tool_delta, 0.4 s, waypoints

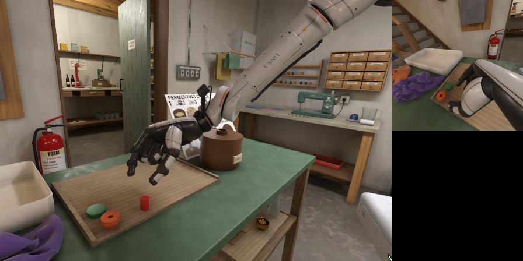R -121 236 470, -35 72 -60, -86 1 51, 32, tips 21 29 176, 21 104 178, 9 61 105, -14 57 94, -30 55 84. Camera 341, 1 25 97, 100 -5 0

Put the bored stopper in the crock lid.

R529510592509501490501t500500500i500500500m500500500r500500500l500500500
